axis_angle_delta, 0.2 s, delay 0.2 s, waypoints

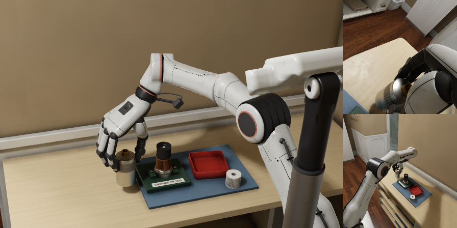R 593 379 112, -2 -2 -100, -34 94 -1, 48, tips 22 32 177, 30 102 178, 5 102 178, -17 95 173, -39 98 155. Base. Camera -756 547 1095, 84 -18 -52, -20 -98 3

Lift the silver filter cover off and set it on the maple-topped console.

position: 0.0 0.0 -4.0; rotation: 0.71 -0.68 0.20 0.6; gripper: 3.3; thumb: 0.3 3.5 -1.1; index: -0.1 -2.1 -0.5; middle: 0.1 -1.2 -0.4; little: 0.0 0.1 0.0
base: 0.0 -0.1 0.0
